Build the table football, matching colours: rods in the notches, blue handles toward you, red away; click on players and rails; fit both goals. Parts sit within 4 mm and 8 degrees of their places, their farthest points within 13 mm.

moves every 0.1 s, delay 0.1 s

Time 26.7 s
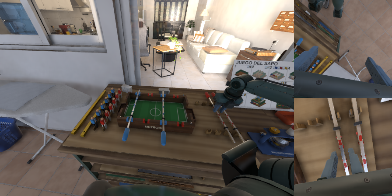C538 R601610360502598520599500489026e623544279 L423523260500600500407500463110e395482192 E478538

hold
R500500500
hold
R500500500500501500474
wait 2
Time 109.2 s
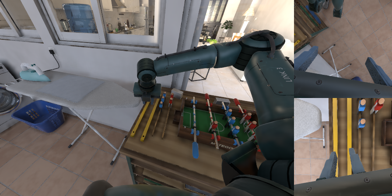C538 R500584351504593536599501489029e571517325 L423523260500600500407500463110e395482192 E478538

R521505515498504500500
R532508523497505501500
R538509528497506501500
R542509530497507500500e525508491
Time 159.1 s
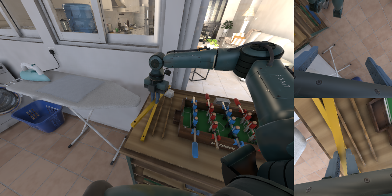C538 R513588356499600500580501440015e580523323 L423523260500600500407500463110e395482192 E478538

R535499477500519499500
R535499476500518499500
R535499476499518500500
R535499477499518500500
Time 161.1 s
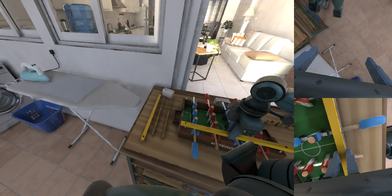C538 R582593310500600500469499405015e626552251 L423523260500600500407500463110e395482192 E478538

hold
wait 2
R499501500
R499503501501500500500e501495498
R500508501e501492497
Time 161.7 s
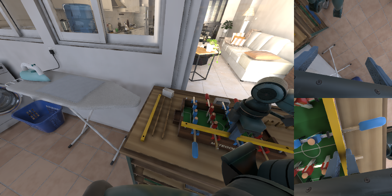C538 R582593310500600500469500405015e627551250 L423523260500600500407500463110e395482192 E478538

R500512500e501492497
R500513500
R501513500
R500512500
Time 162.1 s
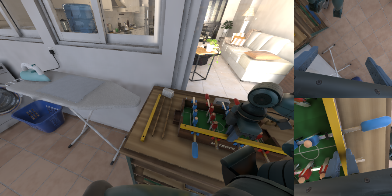C538 R582598310500600500469500405015e627549250 L423523260500600500407500463110e395482192 E478538

R500514500
R500515499
R500513499
R500506500
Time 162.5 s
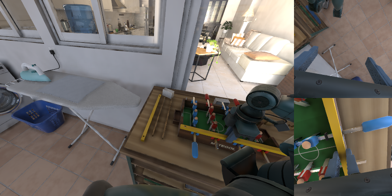C538 R582599311500600501469501405015e627549250 L423523260500600500407500463110e395482192 E478538

R500500500
R500499500
R500498500
hold
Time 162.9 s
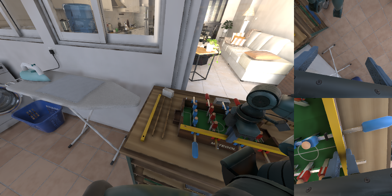C538 R582599310500600501469501405015e627548249 L423523260500600500407500463110e395482192 E478538

hold
R500500500500500500500
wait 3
R500500500500500500529
R501499500
hold
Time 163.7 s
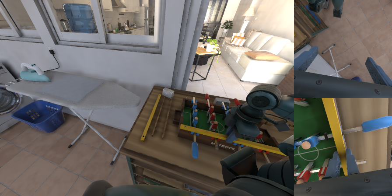C538 R582599310500600501469501405023e627548249 L423523260500600500407500463110e395482192 E478538

R500499500
hold
hold
hold
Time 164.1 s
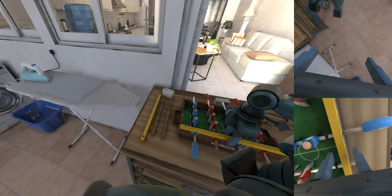C538 R582598310500600501469501405044e627548249 L423523260500600500407500463110e395482192 E478538

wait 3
R498496501
R494487503500499500500
R488481507499496500500
R481481513499490500500
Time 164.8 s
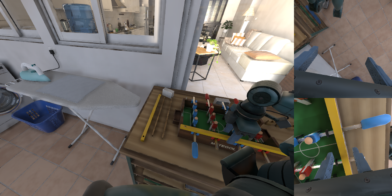C538 R580593312500600500471500404044e627547254 L423523260500600500407500463110e395482192 E478538

R475485517500485500500
R473489519500482500500
R472492520500482500500
R471495520500482501500
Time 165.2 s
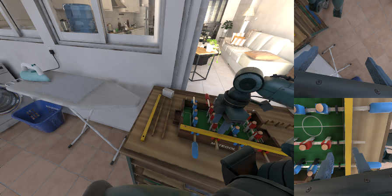C538 R568588319501600500496500400044e625543272 L423523260500600500407500463110e395482192 E478538

R471496520500483501500
R471496520500483500500
R471497521500482500500
R471497521500482501500
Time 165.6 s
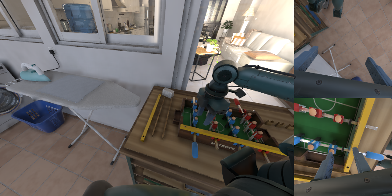C538 R554586329500600500526500403044e619538289 L423523260500600500407500463110e395482192 E478538

R472497520500483501500
R472497520501483500500
R471496520501482500500e477487529
R471496521500482501500e475488528
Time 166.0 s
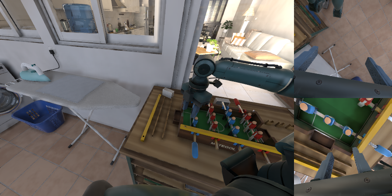C538 R543585337500600500548500412044e610534303 L423523260500600500407500463110e395482192 E478538

R472496521500483501500
R472498520500483500500
R471497520501483500500
R471497520500482500500
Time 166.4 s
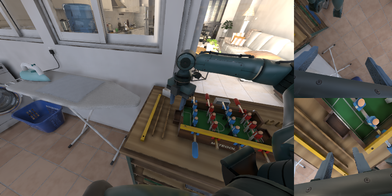C538 R531583346500600500569500427044e598530314 L423523260500600500407500463110e395482192 E478538

R471496520500482500500
R472496520500483501500
R472497520501483501500e471495516
R472497521501483500500e469494515
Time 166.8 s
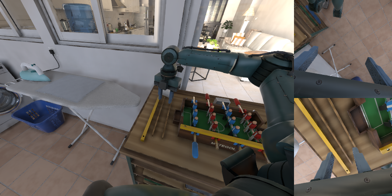C538 R518581355500600499586500448044e585529322 L423523260499600500407500463110e395482192 E478538

R473497520500483500500e470496513
R477497516500486501500
R484498511501490501500
R492499506501495500500
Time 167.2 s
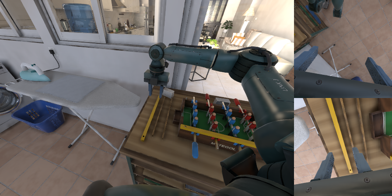C538 R508580362500600500595500468044e574528326 L423523260500600500407500463110e395482192 E478538

hold
hold
hold
R501513500500500500486
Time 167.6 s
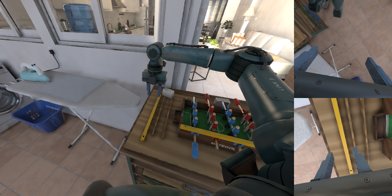C538 R508580362500600500595500469044e574528327 L423523260500600500407500463110e395482192 E478538

R501528500
R501542500
R501548500e501518501
R501550499e500519501
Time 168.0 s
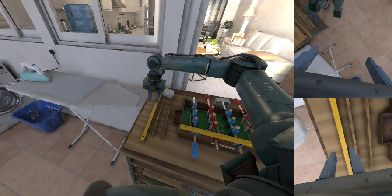C538 R508596362500600499595500469030e574534327 L423523260500600500407500463110e395482192 E478538

R500547500e498518501
R500537500e497513501
R500525500
R500512500
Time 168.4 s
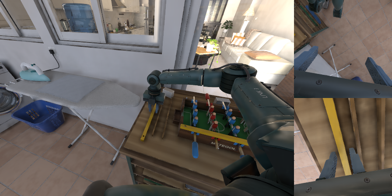C538 R508612362500600500595500469030e572540328 L423522260500600500407500463110e395481192 E478538

R500504500
R500500500
hold
hold
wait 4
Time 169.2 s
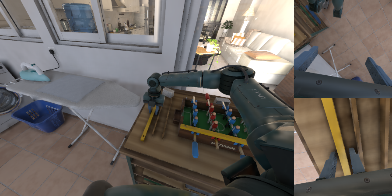C538 R508613362500600500595500469030e572541328 L423522260500600500407500463110e395481192 E478538

R499500500500500501470
hold
R500500500500500500500
hold
hold
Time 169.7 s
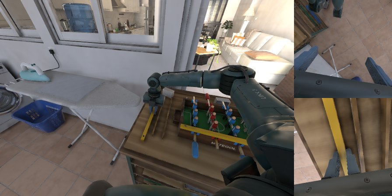C538 R508613362499600500595500469015e572541328 L423522260500600500407500463110e395481192 E478538

hold
R500493500
R501482500
R504470501
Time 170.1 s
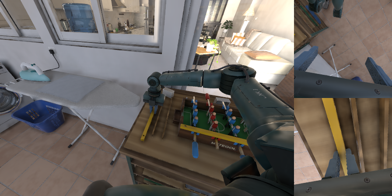C538 R508610362499600500595501469015e573539328 L423522260500600500407500463110e395481192 E478538

R509462500500501500500
R515462500500505500500
R521468500499512500500
R526476500499517500500e520488491
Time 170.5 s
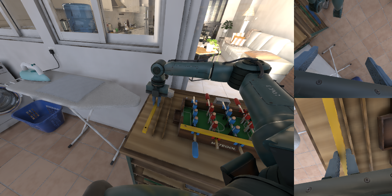C538 R514594362499600500592501460015e580534325 L423522260500600500407500463110e395481192 E478538

R531482501500518500500
R534488501500518500500
R536494500499518499500
R537497500499518499500
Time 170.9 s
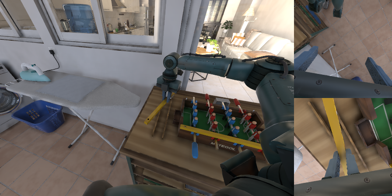C538 R528589363499600500578500437015e590533320 L423523260500600500407500463110e395482192 E478538

R537499500500518500500
R536500501500518500500
R536500501500518500500
R537500500500518500500
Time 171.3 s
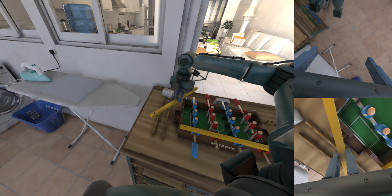C538 R544589363499600500557501418015e601534312 L423523260500600500407500463110e395482192 E478538

R537499500500518499500
R537499500500518499500
R536499501500518500500
R537500501500518500500
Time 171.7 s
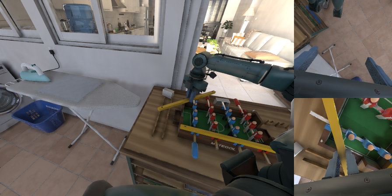C538 R560589363499600500533501406015e609536304 L423523260500600500407500463110e395482192 E478538

R537500501500518500500
R536499500500518500500
R536499500500518499500
R537500500500518499500
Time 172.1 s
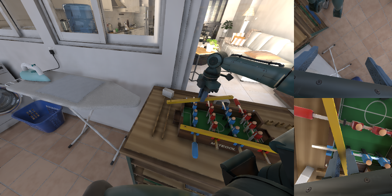C538 R576589363499600500506500400015e614537298 L423523260500600500407500463110e395482192 E478538

R537500501500518500500
R537501501500518500500
R536503500500518500500
R532507500500515500500
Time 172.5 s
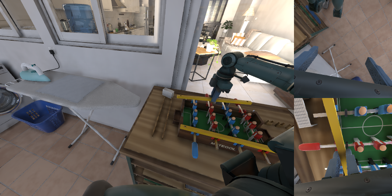C538 R592590364498600500479500402015e617538292 L423523260500600500407500463110e395482192 E478538

R525510500500510500500
R515509500500505499500
R506504500500502499500
R501501500
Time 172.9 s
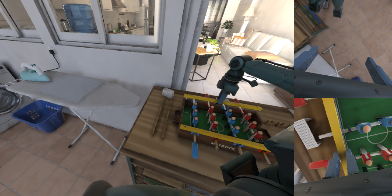C538 R600593364499600501469500405015e618539290 L423523260500600500407500463110e395482192 E478538

hold
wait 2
R499501501500500501500
R499503501
R499507500
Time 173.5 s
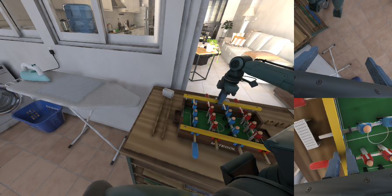C538 R599594364498600500469500405015e618539291 L423523260500600500407500463110e395482192 E478538

R500511500
R500512500
R500512500
R500512500
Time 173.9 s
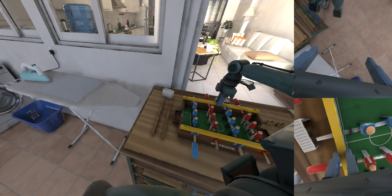C538 R599598364498600501469500405015e618539291 L423523260500600500407500463110e395482192 E478538

R500514500
R500515500
R500514500
R500508500
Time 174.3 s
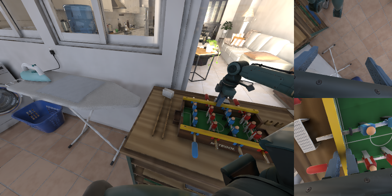C538 R600598365498600501469501405015e618539292 L423524260500600500407500463110e395482193 E478538

R500502500
R500501500
hold
hold
hold
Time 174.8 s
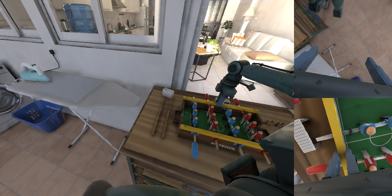C538 R599598364498600501469500405015e618539291 L423523260500600500407500463110e395482192 E478538

R500501500500500500535
hold
hold
hold
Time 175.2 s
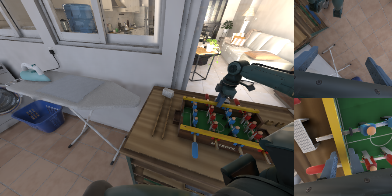C538 R599598364498600501469500405036e618539290 L423523260500600500407500463110e395482192 E478538

hold
hold
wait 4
R500498501
R503489503
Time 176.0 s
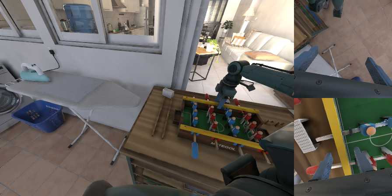C538 R599598364498600501469500405050e618539291 L423523260500600500407500463110e395482192 E478538

R509482506500499500500
R521485515499498500500
R532493524499497500500
R537501527500496500500
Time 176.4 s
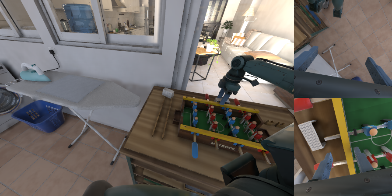C538 R606592369498600500471499404050e615538296 L423523260500600500407500463110e395482192 E478538

R536506526500496500500
R528508521501497499500
R519507515501498499500
R510504507
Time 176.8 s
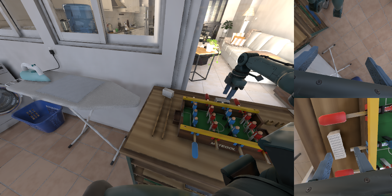C538 R619594379498600500475500403050e608539305 L423523260500600500407500463110e395482192 E478538

R503501502
hold
hold
R501509501500499499500
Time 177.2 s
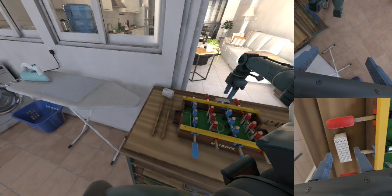C538 R621595380498600500476500403050e607539306 L423523260500600500407500463110e395482192 E478538

R501517502
R500522501
R500523500
R500520500e498503502
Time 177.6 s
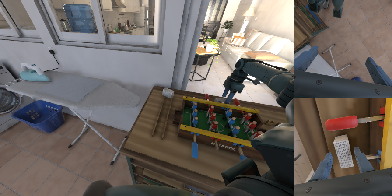C538 R621603380499600500477500403050e606542307 L423523260500600500407500463110e395482192 E478538

R500515500
R500508500
hold
hold
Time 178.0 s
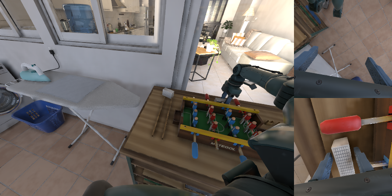C538 R621608380499600500477500403050e606542307 L423523260500600500407500463110e395482192 E478538

hold
R500499500500500500480
hold
R500500500
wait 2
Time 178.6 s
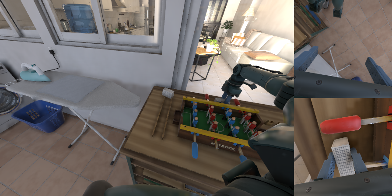C538 R621608380499600500477500403034e606542307 L423523260500600500407500463110e395482192 E478538

hold
R500494500500500500496
R499483500
R496471499
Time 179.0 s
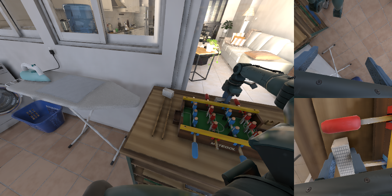C538 R621603380499600500477500403033e606541307 L423523260500600500407500463110e395482192 E478538

R492462498
R488461496500496500500
R483467495500489500500
R479476493500484500500
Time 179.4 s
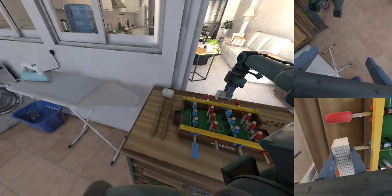C538 R616589379499600501484501401033e610537303 L423523260500600500407500463110e395482192 E478538

R474482492500482501500
R471487491499482500500
R469491491499482500500
R468495490500482500500
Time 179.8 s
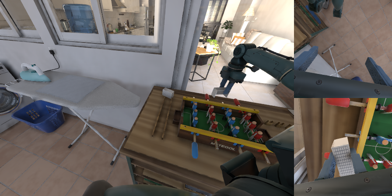C538 R602582374500600500515500401033e612537300 L423523260500600500407500463110e395482192 E478538

R468498490500482501500
R468499490500483501500
R468499490500483500500
R468500490500482500500e499497500
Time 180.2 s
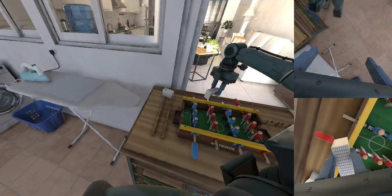C538 R590582370500600501537501407033e613537299 L423523260500600500407500463110e395482192 E478538

R467500490499482501500e498496501
R467499490499482501500
R468499490500482500500
R467499490500482500500
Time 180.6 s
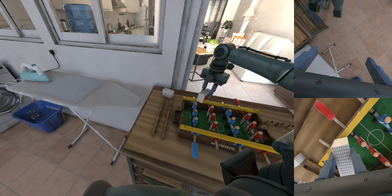C538 R574581365500600500564500423033e612536300 L423523260500600500407500463110e395482192 E478538

R467499490500482500500
R468500490500482500500
R468500490500482500500
R468501490500482500500
